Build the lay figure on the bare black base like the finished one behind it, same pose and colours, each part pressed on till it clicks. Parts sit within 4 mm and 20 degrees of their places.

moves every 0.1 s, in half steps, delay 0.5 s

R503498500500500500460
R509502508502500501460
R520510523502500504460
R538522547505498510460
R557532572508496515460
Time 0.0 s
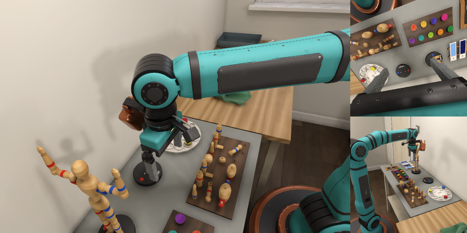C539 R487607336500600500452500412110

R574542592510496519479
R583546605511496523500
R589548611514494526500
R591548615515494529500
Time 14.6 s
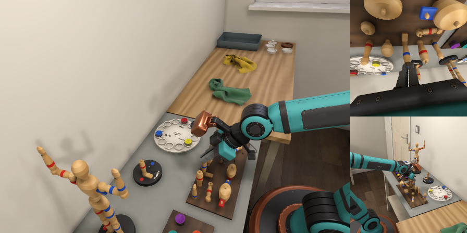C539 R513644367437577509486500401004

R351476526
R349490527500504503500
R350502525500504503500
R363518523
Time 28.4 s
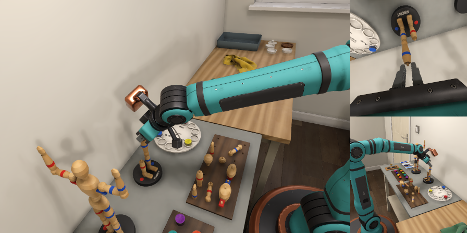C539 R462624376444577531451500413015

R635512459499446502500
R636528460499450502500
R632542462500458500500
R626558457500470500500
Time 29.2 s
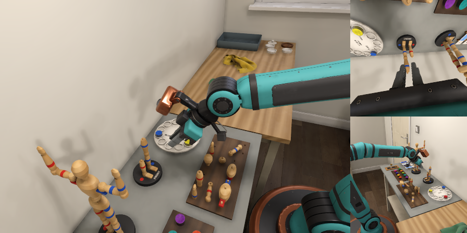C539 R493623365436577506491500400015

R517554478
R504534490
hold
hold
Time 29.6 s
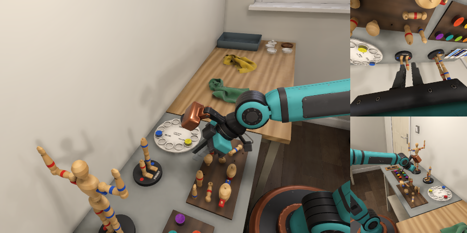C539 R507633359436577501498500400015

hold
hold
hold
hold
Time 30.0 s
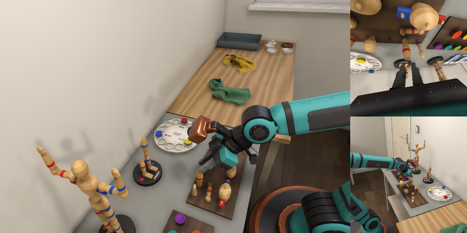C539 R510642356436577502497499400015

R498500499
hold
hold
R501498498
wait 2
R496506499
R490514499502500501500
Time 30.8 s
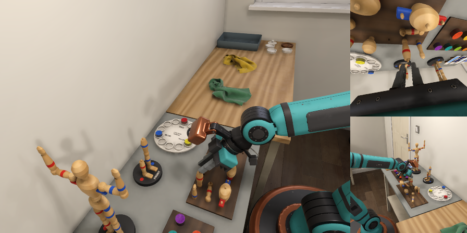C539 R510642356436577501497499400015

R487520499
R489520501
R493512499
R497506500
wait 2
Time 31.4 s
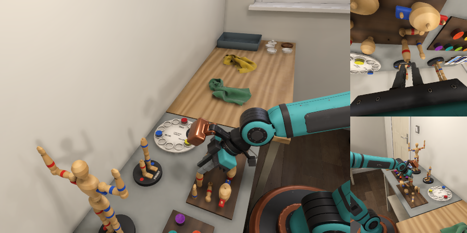C539 R509643355436577502497500400015

R501500498500500500484
hold
hold
hold
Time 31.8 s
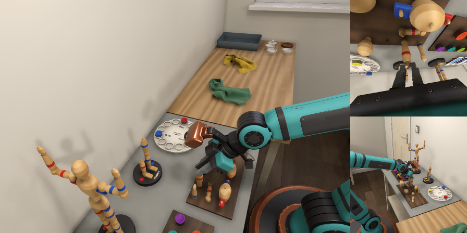C539 R508646356436577502497500400015

R500490500
R500474500
R492456503
R478438507
R451426513500502500500
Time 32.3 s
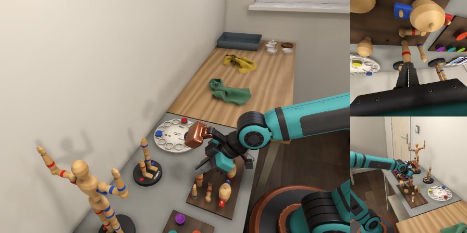C539 R508646356436577502497500400004

R425422519
R404420525
R391420527500502500500
R384424529
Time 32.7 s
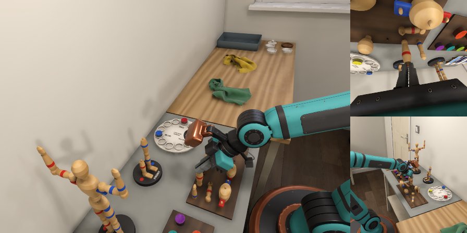C539 R507642356436577502497500400004

R380426527502502501500
R377436528502502501500
R374446528
R380466530
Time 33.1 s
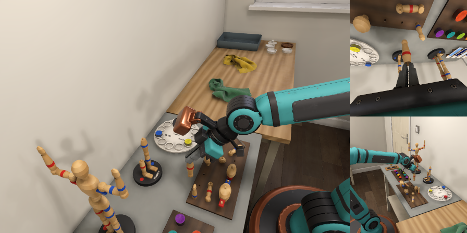C539 R496630359436577502496500400004

R393488528499502502500
R416506522
R444520515
R469522508502502501500
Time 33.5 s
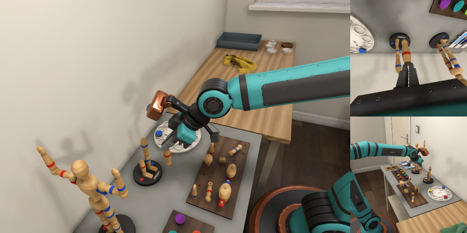C539 R477620363437577503495500400004

R488516505
hold
hold
hold
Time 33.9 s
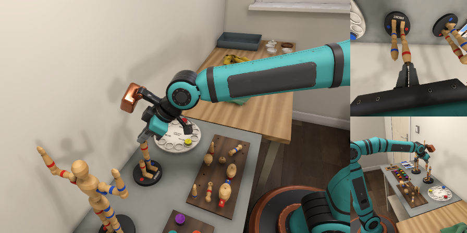C539 R460618367437577503494500400004

hold
hold
R500502500
R500504500
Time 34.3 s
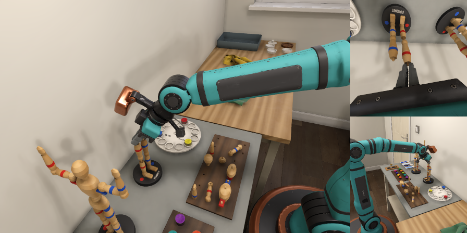C539 R458621368436577504494500400004

R500508500
R501510498
R503512500
R503512500
R503512500
R503512500
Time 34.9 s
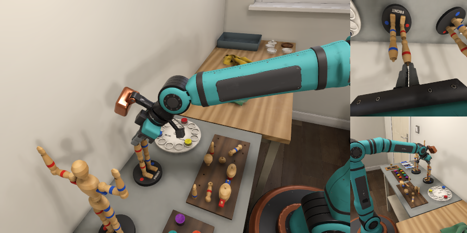C539 R457622368436577504494500400004

R503512500
R501516498
R500518500498500499500
R498522499
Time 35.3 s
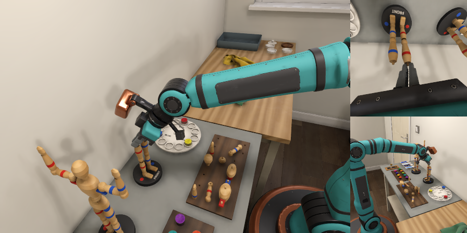C539 R457623368436577504494500400004

R498522499
R500498500500500500500
hold
R500498500500500497500
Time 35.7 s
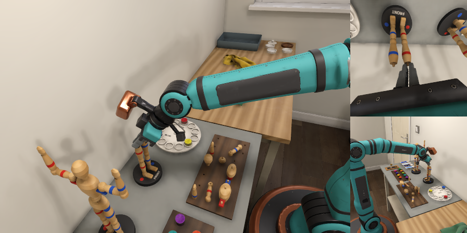C539 R458624368435576505493500400005

hold
hold
R501498498
R501498498500500500511
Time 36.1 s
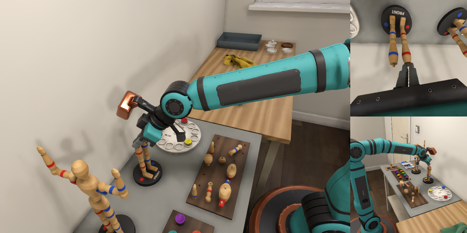C539 R458624368435576504493500400004

hold
hold
R508486499
R520472499
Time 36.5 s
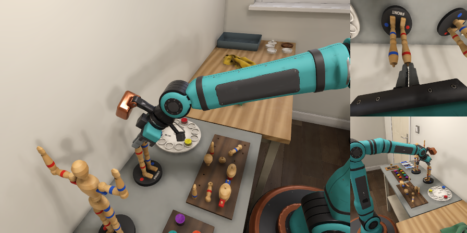C539 R458625368436577504493500400004

R541458499
R562456499
R592468498498500499500
R619486498500500497500
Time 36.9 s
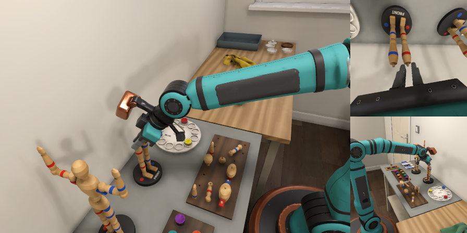C539 R458624368436577504493500400016

R637508498500502494500
R649524498500502494500
R650536496499502492500
R650544493
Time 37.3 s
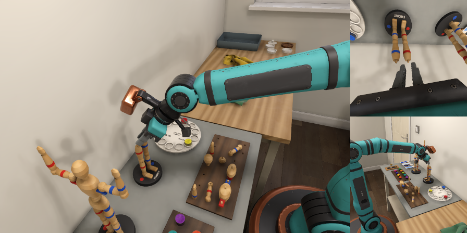C539 R463619368436577504493500400015

R648548495499500492500
R647552494499500492500
R645556492499500492500
R644560494499502492500
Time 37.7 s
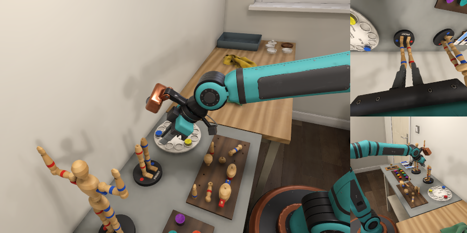C539 R487621368438578504493500400015

R643566492499502492500
R638572494499502492500
R623576494
R603580495501502493500
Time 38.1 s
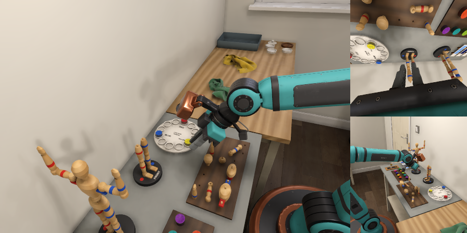C539 R507628367441580504493500400015

R569574497
R538564499500500494500
R514546502
hold
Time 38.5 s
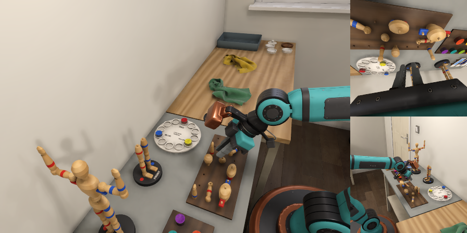C539 R529638366444582505492500400015

hold
hold
hold
R494508500
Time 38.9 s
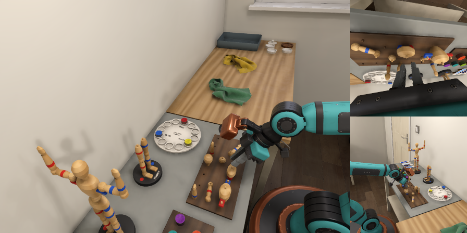C539 R540651366446584505491500400015

R490518499
R487524499
R489522501
R492514501
R496508502
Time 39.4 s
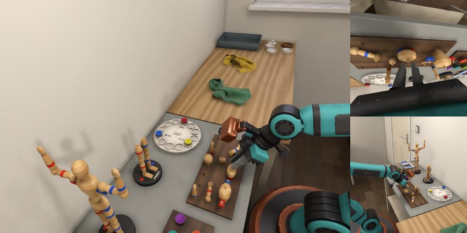C539 R540652366446584504491500400015

hold
hold
hold
R501500498500500500484
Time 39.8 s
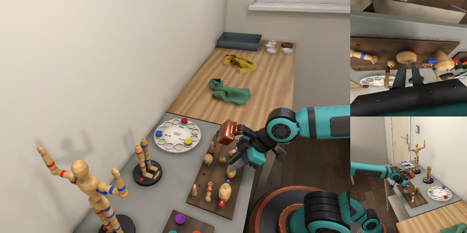C539 R538656366446584504491500400015

hold
hold
hold
R500496500
R498482499
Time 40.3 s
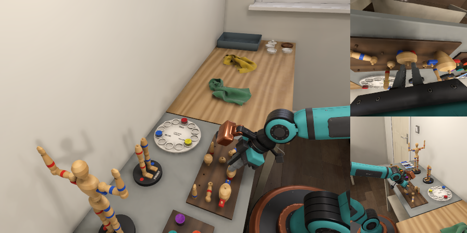C539 R537656366446584504491500400015

R493462499
R472440502
R446424503
R415416505
R393412507
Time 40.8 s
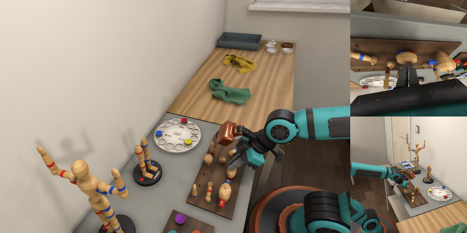C539 R538656366446584504491500400004

R380410509
R374410509502502501500
R372410510
R372410510500502503500
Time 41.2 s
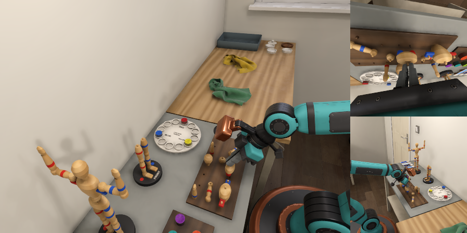C539 R534649366446584505491500400004

R372412510499502502500
R372412510
R370414511
R368416511500502503500
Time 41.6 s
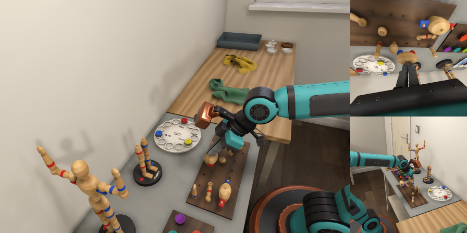C539 R515634368447585505491500400004

R365424511
R363438510502502501500
R372462510500502500500
R386486509
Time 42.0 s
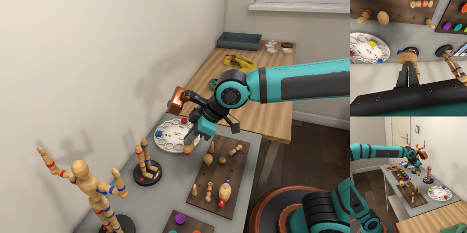C539 R495620369447585505490500401004

R415508505
R446520503500502503500
R475520502
hold
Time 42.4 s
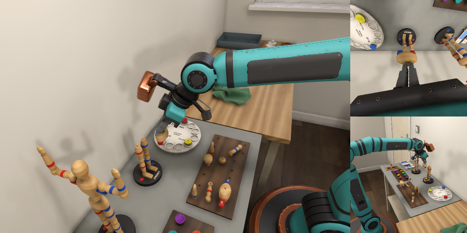C539 R476610371447584506489500401004

hold
hold
R500500500
hold
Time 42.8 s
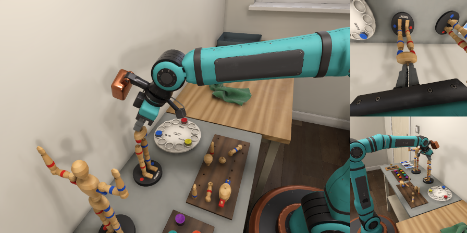C539 R460610372447584506488500401004

hold
R503498500
hold
hold
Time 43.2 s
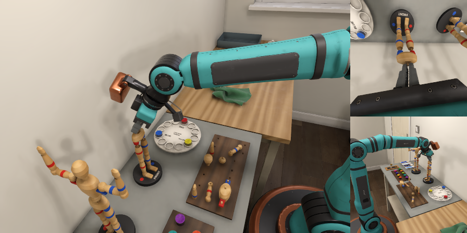C539 R459612372446584507488500401004

R504496501
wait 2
R504498501500498500500
R503502500
R503506500500496500500
R503510500
R503512500
R503512500
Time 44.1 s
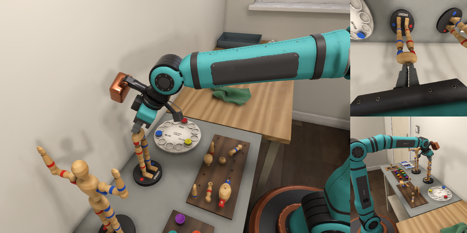C539 R459612372446584507488500401004

R503512500
R503512500
R503512500
R503514500
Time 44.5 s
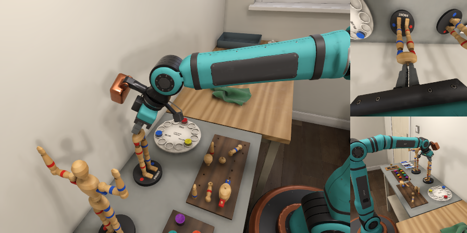C539 R459613372446584506489500401004

R501518498
R500522500
R500524500
R503498500500500500500
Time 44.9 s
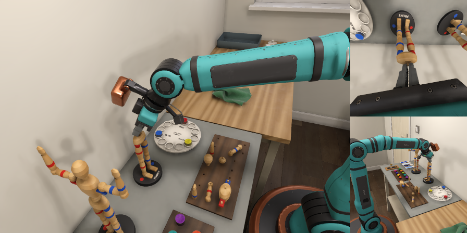C539 R459615372446584506490500401004

R503498500
R501498498500500497500
hold
R503498500
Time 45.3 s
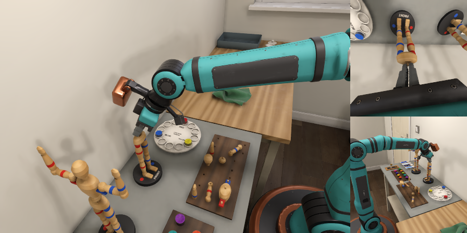C539 R460615372445583506490500401005

hold
R503498500500500500511
hold
R503496500
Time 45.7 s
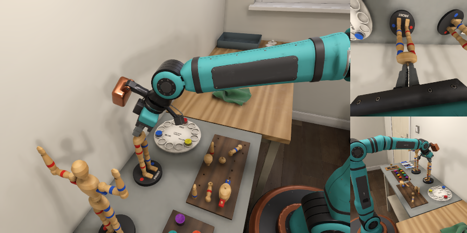C539 R459615372445583506490500401004

R508484499
R518468500
R537458498
R555458495
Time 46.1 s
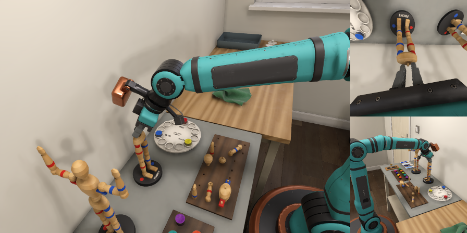C539 R460615372446584506490500401016

R583478496500504500500
R608504499500506500500
R628532503500510500500
R638550507500510500500
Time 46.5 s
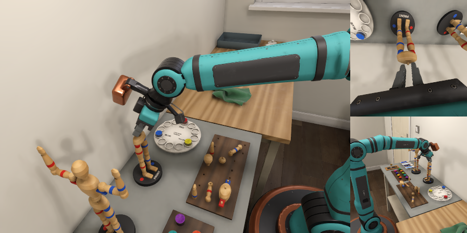C539 R461613372446584506490500401015

R641564512500510500500
R640572514500510500500
R637578517500510500500
R634580517500510500500
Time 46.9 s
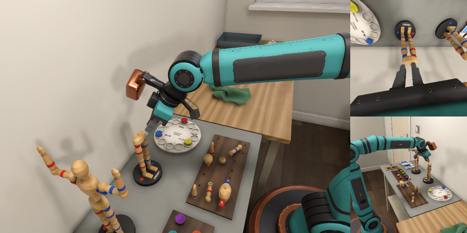C539 R476611372446584507487500401015

R633584519501510498500
R630588519501510498500
R627592519501512498500
R622598519500512500500
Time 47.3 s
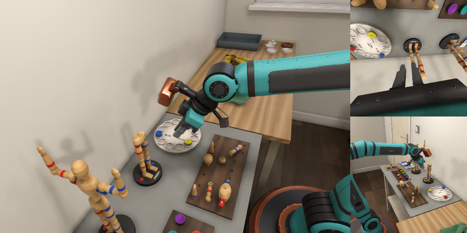C539 R497622374446583510482500402015

R609598519500512500500
R592598517500510500500
R565584514500510497500
R538568512
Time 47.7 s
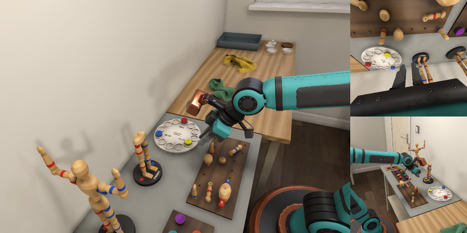C539 R515634377446583513477500403015

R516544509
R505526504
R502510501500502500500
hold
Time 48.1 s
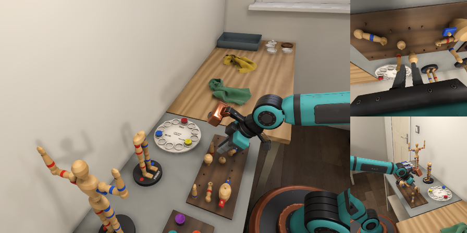C539 R532651380447583516471500404015

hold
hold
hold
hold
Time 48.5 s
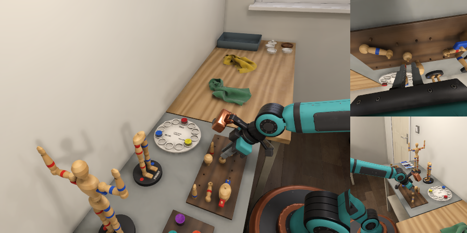C539 R534656381448584517469500405015

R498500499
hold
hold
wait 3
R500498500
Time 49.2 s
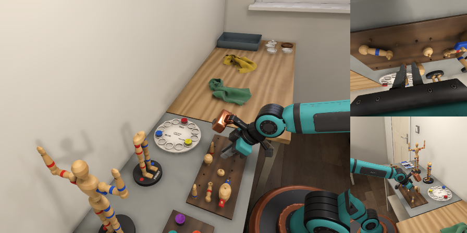C539 R534657381448584517468500405015

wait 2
R499496486
R498492472500498500500
R498484451502494501500
R496480438502492501500
R492484434500492500500
R485494439
R483508456
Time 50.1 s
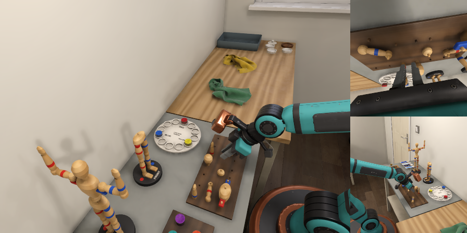C539 R534657380448584517468500405015

R483516471
R488514487
R492508493
hold
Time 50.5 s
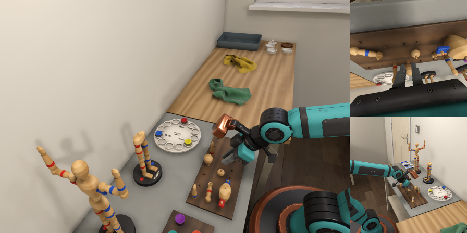C539 R533654370447583516472500404015

R498500499
hold
hold
R496508502
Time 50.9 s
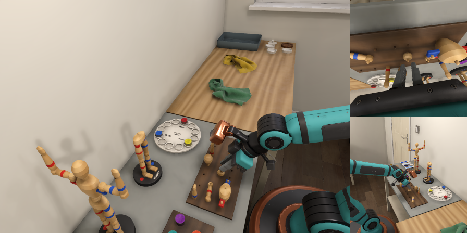C539 R530656367447584515473500404015

R493516502
R490522502
R490522502
R493516502
R496508502
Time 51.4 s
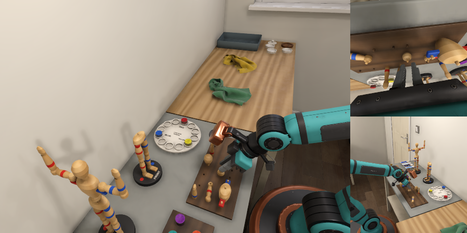C539 R530657367447584515473500404015

hold
hold
R500498500500498500484
hold
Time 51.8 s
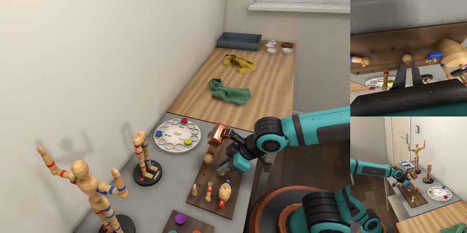C539 R529660367447584515473500404015

hold
hold
R501496498
R500482500
